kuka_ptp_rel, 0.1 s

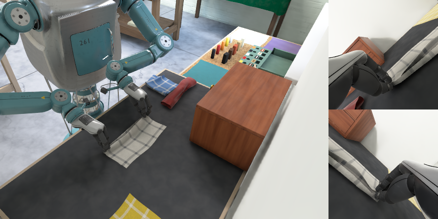R joints 29 63 -62 128 -21 -56 87, 469 -245 29, 46 3 -89, 89 5 46, 0, tips 14 37 125, 20 51 126, 4 50 126. L joints 60 10 -98 107 -14 -100 97, 459 -24 29, 45 1 -89, -89 -3 -45, 0, tips 15 -34 125, 23 -47 125, 4 -48 126. Torso joints 276. Base. Camera 925 -550 687, -43 61 -67, 78 62 6

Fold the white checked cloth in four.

R: PTP_REL {A1 -1.14, A2 0.30, A3 -0.14, A4 0.55, A5 -1.70, A6 -0.38, A7 0.80}
L: PTP_REL {A1 -0.39, A2 -0.17, A3 -0.62, A4 0.60, A5 -0.48, A6 -0.94, A7 0.31}
